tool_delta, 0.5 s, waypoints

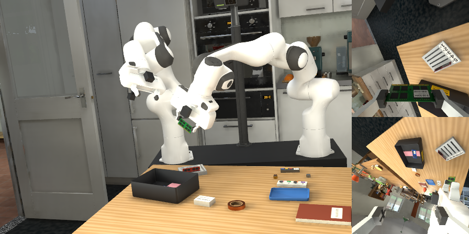R -140 251 1691, 21 70 -68, 73 35 59, 80. L 4 376 1678, -44 85 28, 66 52 -55, 69. Camera 1440, -2 20 98, 99 10 0

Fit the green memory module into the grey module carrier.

R500501501500500500500 L504517538482509584487
